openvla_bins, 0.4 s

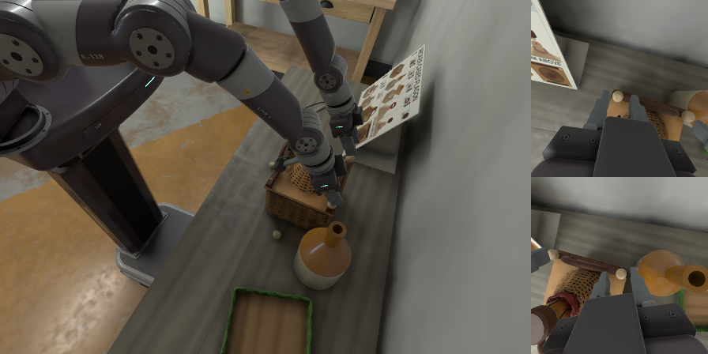R 166 37 666, 43 54 72, -1 81 -59, 38. L 239 -86 762, 42 66 63, -33 75 -57, 37. Base. Camera 766, 4 -59 -80

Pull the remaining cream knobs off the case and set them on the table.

134 142 146 129 127 127 104 135 142 144 128 128 128 102 128 128 128
